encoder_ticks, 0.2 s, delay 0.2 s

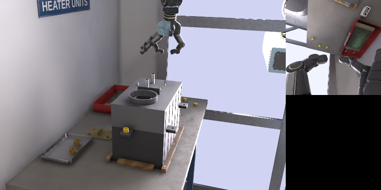R joints -8 39 -36 118 35 25 -68, 613 -255 316, 8 -17 -98, 96 27 3, 32, tips 0 -29 158, 30 125 157, 0 26 160, -30 125 157. Torso joints 656. Base. Camera 276 1221 651, 28 -89 -35, -95 -30 2
1957,2492,1635,3390,2448,2331,1279,32,0,-29,158,30,125,157,0,26,160,-30,125,157,656,0,0,2048

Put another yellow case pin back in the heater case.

1945,2645,1576,3321,2378,2279,1635,32,0,-29,158,30,125,157,0,27,160,-30,125,157,656,0,0,2048
